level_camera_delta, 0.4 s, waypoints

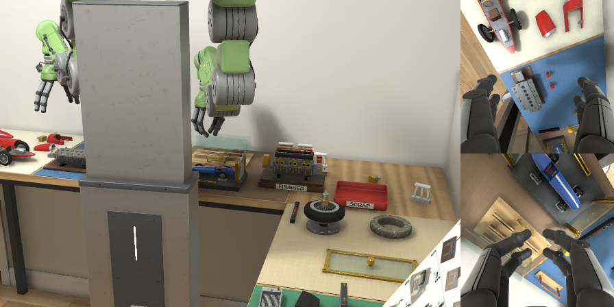R -75 600 1914, 0 100 -1, -84 -1 -54, 17, tips 18 -16 147, 18 17 147, -18 17 147, -18 -17 146. L -620 525 1999, 0 100 0, 59 0 81, 126, tips 18 74 147, 18 -74 147, -18 -74 147, -18 74 147. Base. Camera 733, 0 34 94, 100 0 0

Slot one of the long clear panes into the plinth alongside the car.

R552500554501447500501i500500500m500500500r500500500 L500500500 B500500500
